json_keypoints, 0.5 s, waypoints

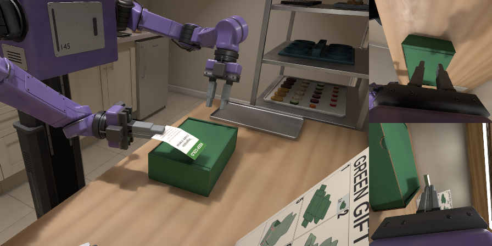R 520 -129 131, 94 34 0, 0 0 100, 0. L 564 96 141, 3 -34 -94, 100 9 0, 31. Base. Camera 868 -621 443, -45 79 -43, 86 51 4
{"right": {"points": [407.1, -169.8, 130.9, 519.8, -128.6, 121.1, 519.7, -128.5, 141.4]}, "left": {"points": [559.9, 137.1, 253.6, 589.2, 98.5, 140.8, 537.9, 94.1, 140.7]}, "base": [0.0, 0.0, 0.000]}

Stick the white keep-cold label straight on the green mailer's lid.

{"right": {"points": [400.6, -66.5, 126.8, 513.1, -24.7, 117.2, 513.0, -24.6, 137.3]}, "left": {"points": [559.9, 137.3, 253.3, 589.1, 98.7, 140.5, 537.8, 94.2, 140.5]}, "base": [-0.1, 0.0, 0.000]}
